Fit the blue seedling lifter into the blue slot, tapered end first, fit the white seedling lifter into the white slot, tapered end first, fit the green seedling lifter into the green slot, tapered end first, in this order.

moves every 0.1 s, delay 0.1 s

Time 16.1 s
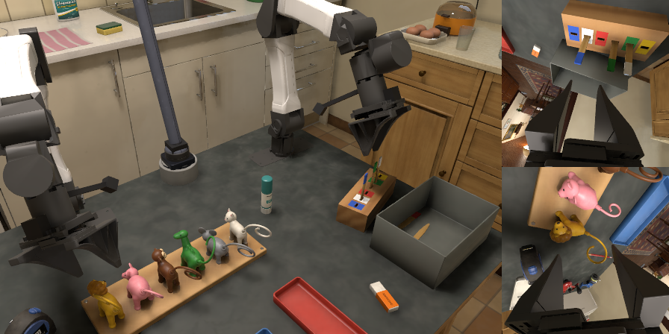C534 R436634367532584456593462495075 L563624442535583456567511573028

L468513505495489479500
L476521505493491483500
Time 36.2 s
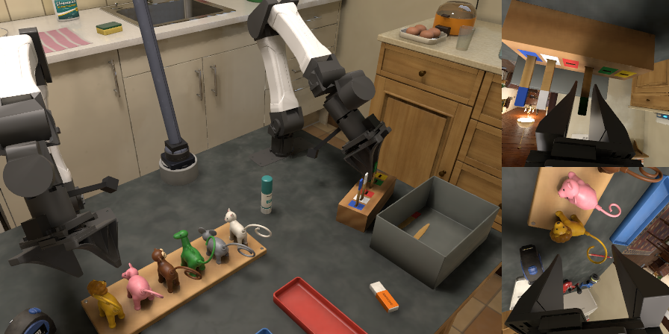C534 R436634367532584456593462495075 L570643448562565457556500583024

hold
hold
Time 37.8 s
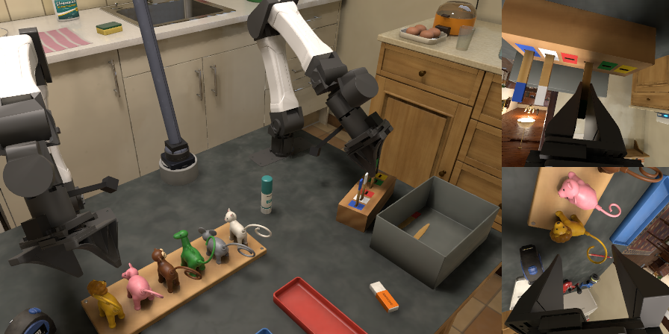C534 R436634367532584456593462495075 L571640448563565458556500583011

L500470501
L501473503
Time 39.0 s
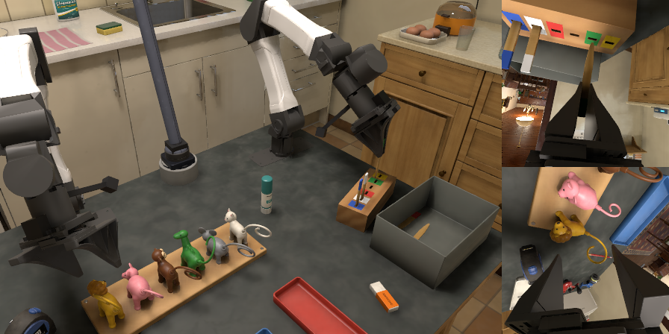C534 R436634367532584456593462495075 L575632454563566458556500583011

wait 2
L502501498
L503502497
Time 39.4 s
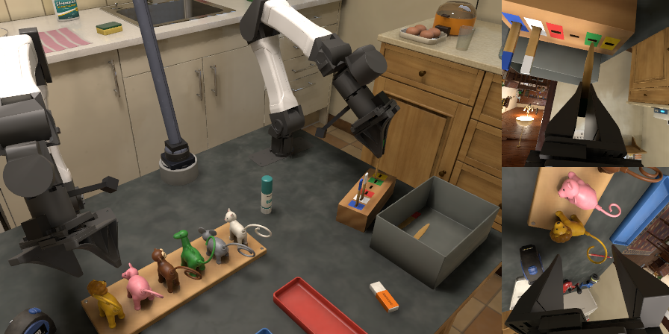C534 R436634367532584456593462495075 L575632454563566458556500583011

L503503497
L502503498
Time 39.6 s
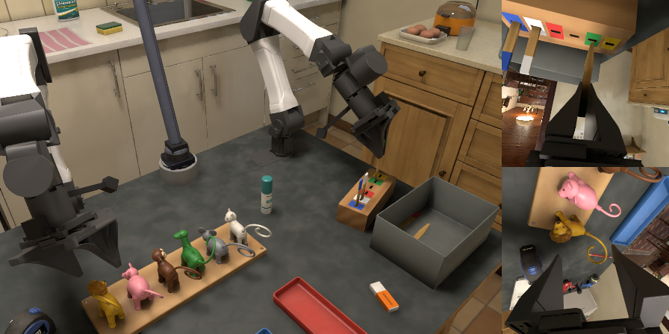C534 R436634367532584456593462495075 L575632454563566458556500583011

L501504499
L500504500
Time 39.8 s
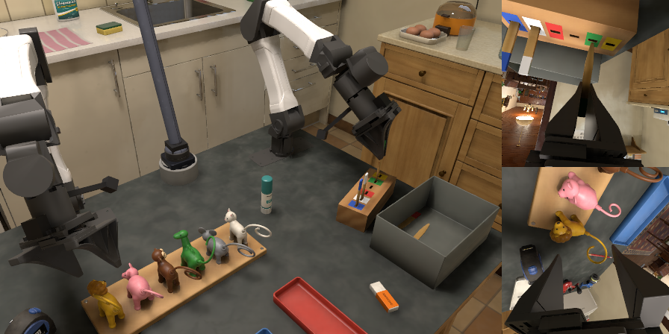C534 R436634367532584456593462495075 L575633453563565458556500583011

L500505500
L500505499
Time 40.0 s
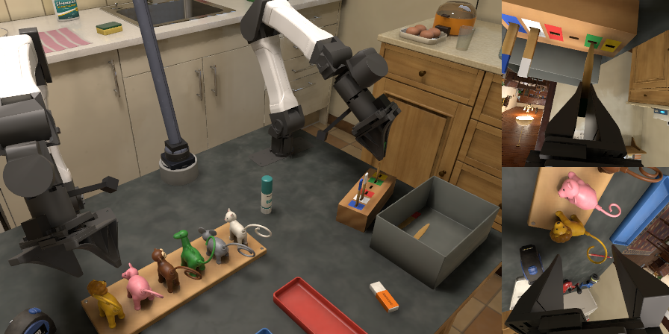C534 R436634367532584456593462495075 L575634453563565458556500583011

L500504499
hold
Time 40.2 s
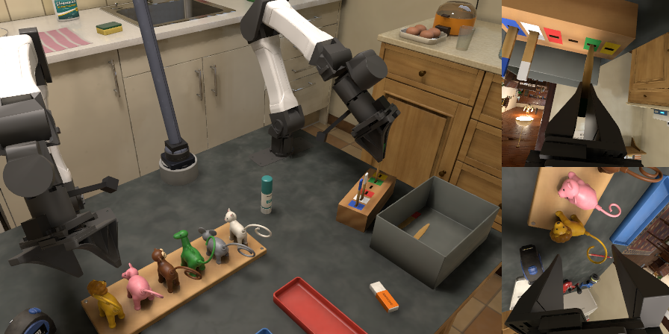C534 R436634367532584456593462495075 L575635453563566458556500583011

hold
hold
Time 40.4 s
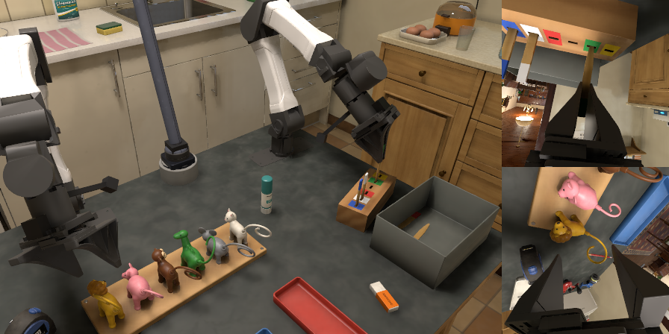C534 R436634367532584456593462495075 L575635453563565458556500583011

L500504499500500499500
L499509499499500498500
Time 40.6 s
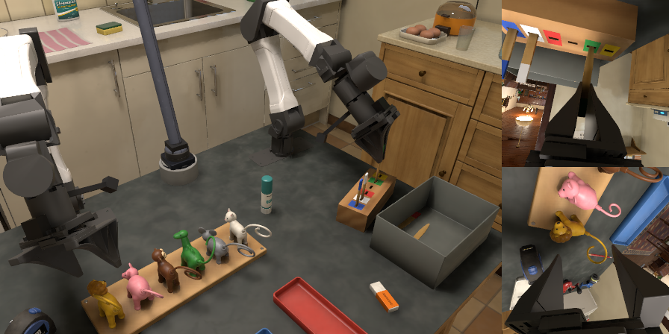C534 R436634367532584456593462495075 L575635453563565458556500583011

L500514500
L501515500
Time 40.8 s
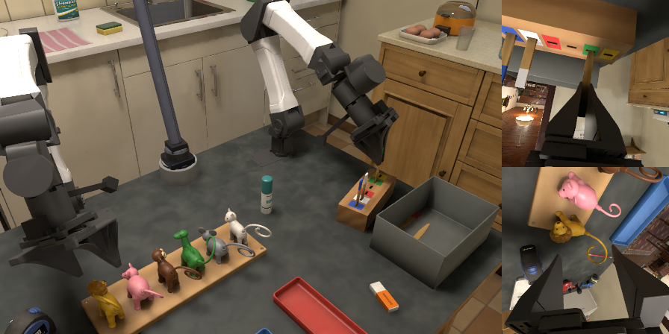C534 R436634367532584456593462495075 L575638453563565458556500583011

L501514500
L500512499500500500500
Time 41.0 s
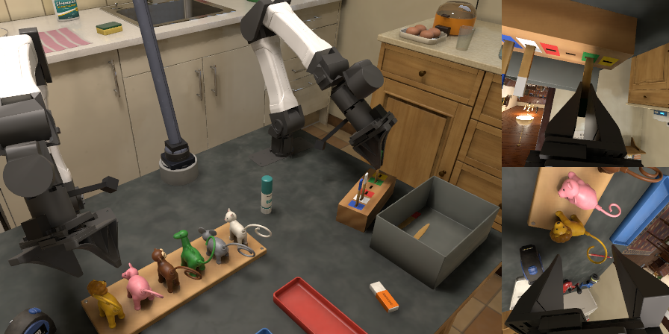C534 R436634367532584456593462495075 L575641454564564457556500583011

L500509499
L500506499
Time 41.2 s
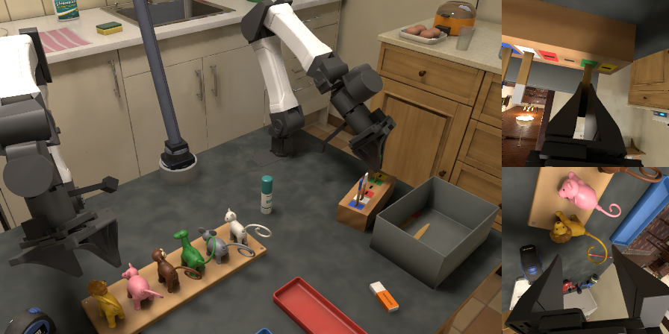C534 R436634367532584456593462495075 L575643453563565457556500583011

hold
L501501500
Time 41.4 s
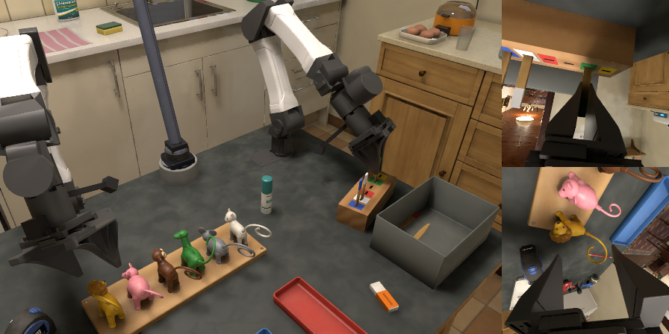C534 R436634367532584456593462495075 L575644453563564457556500583011

hold
L500501500
L500501500500500500511
L500501500
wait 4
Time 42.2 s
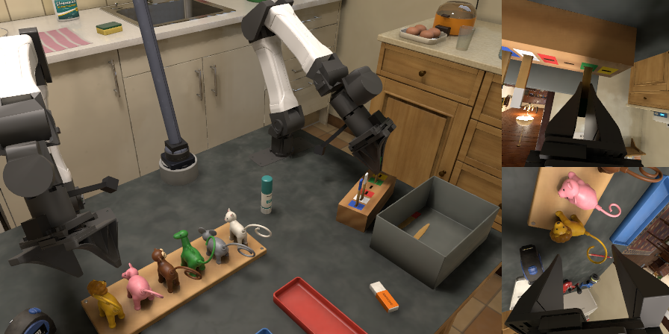C534 R436634367532584456593462495075 L575644453564564457556500583011

hold
hold
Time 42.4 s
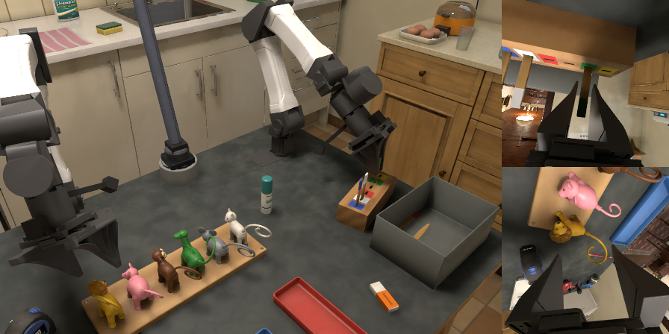C534 R436634367532584456593462495075 L575644453563564457556500583022

hold
L497498503
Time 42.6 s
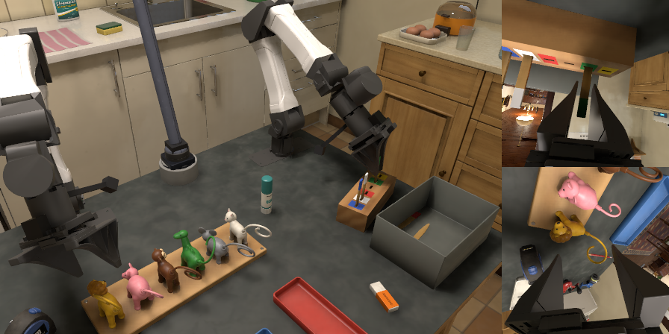C534 R436634367532584456593462495075 L575644453563564457556500583022

L494494506
L489489509
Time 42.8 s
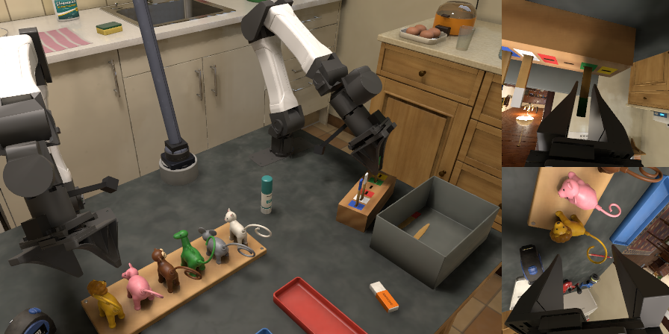C534 R436634367532584456593462495075 L574643454563564457556500583022

L486485512500500501508
L482480514
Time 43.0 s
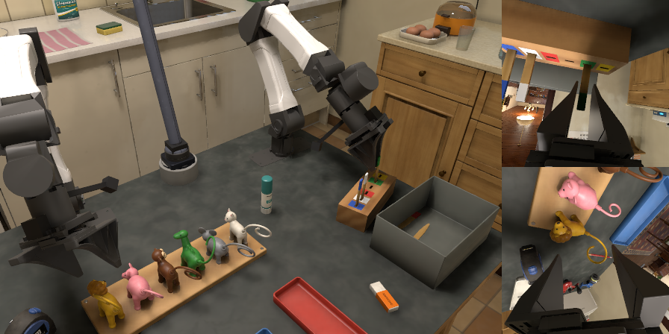C534 R436634367532584456593462495075 L572641455563564457556500583024

L480477515500499500525
L481478514
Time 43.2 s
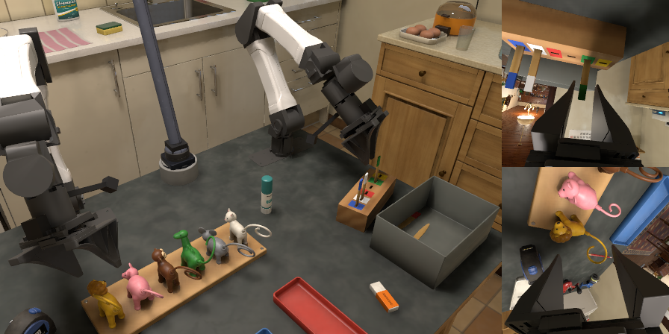C534 R436634367532584456593462495075 L569637458563564457556500583041

L483479513500499500523
L487483511
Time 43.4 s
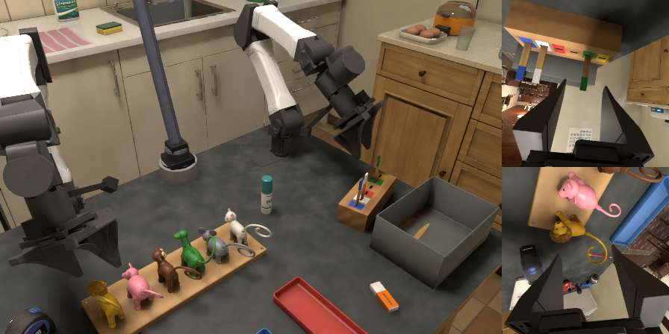C534 R436634367532584456593462495075 L565633460563564457556500583066

L491487508
L495493505
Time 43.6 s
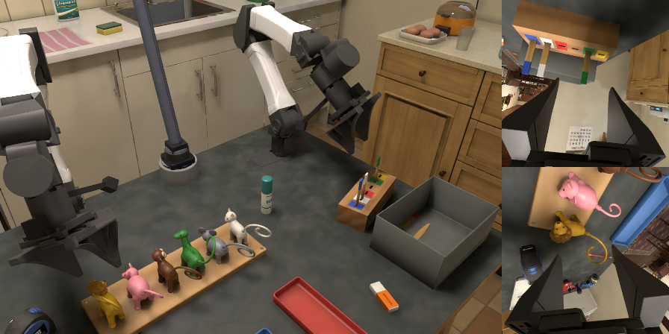C534 R436634367532584456593462495075 L563630462563564457556500583075

hold
L499499501
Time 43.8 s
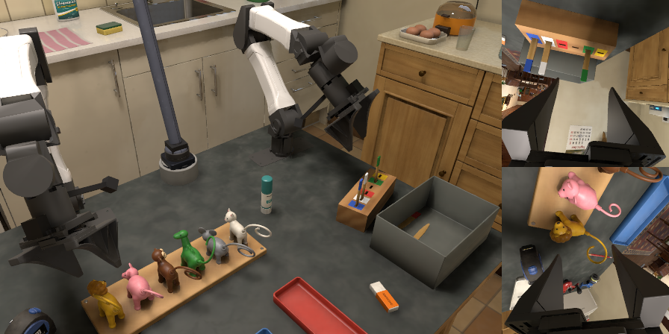C534 R436634367532584456593462495075 L562629462563564457556500583075

hold
hold
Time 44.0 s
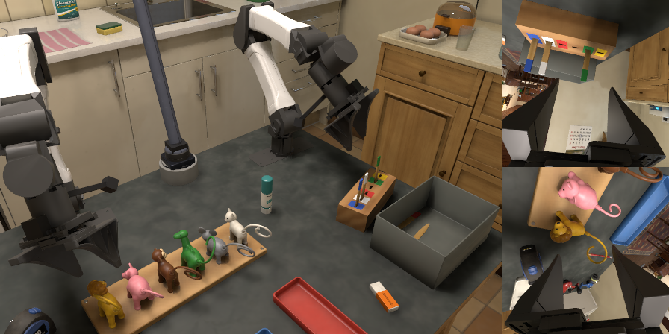C534 R436634367532584456593462495075 L562629462563564457556500583075

hold
hold
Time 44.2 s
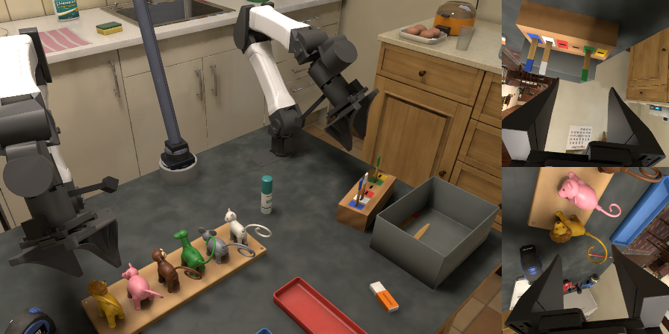C534 R436634367532584456593462495075 L562629462563564457556500583075

hold
hold
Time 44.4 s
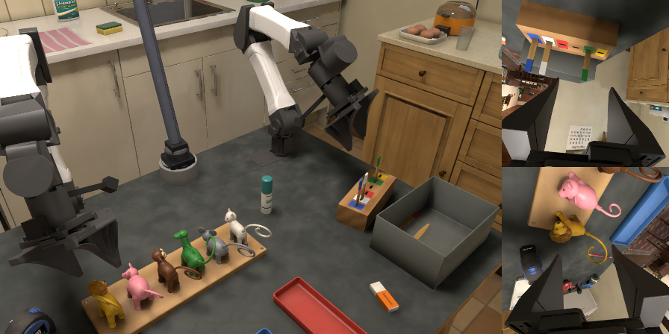C534 R436634367532584456593462495075 L562629462563564457556500583075

hold
hold
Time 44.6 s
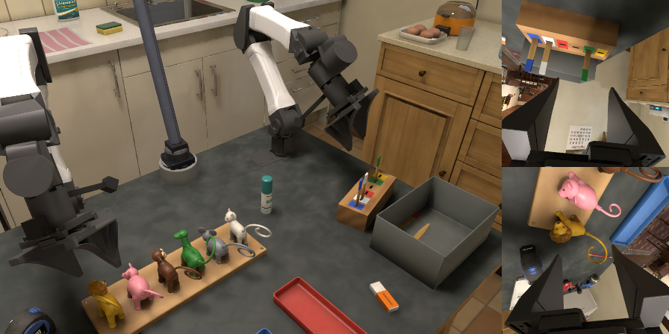C534 R436634367532584456593462495075 L562629462563564457556500583075

done
